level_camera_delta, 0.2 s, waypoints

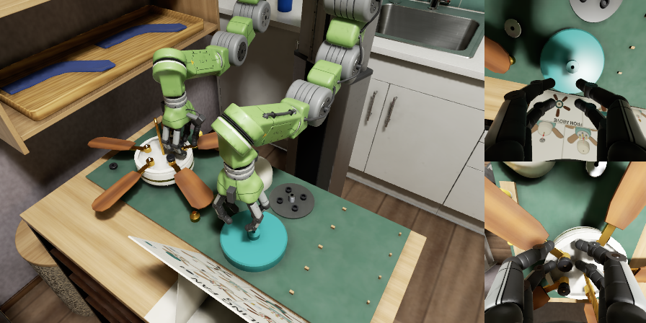R -189 678 783, 0 100 0, -52 0 -85, 31, tips 19 -23 146, 18 24 147, -18 24 146, -18 -24 146. L -20 648 495, 0 100 0, 92 0 -40, 31, tips 19 23 146, 18 -24 147, -18 -23 146, -18 24 147. Base. Camera 786, -2 69 72, 100 3 0

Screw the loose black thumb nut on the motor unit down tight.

R503500508499442499500t500500500i500500500m500499500r500500500 L500500500500500500501i500500500m500500500r500500499
